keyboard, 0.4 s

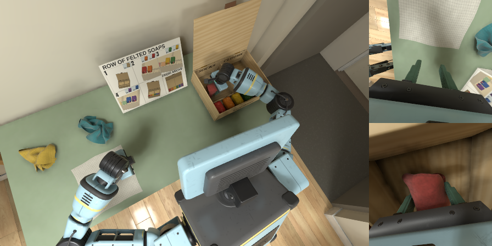R 283 1016 553, -5 99 10, -47 -11 88, 67. L -162 881 78, 5 99 9, -46 -6 89, 46. Base. Camera 1868, 10 95 30, 99 -10 0

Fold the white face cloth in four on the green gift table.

R> d5 r7 s9 k4 l2 z33
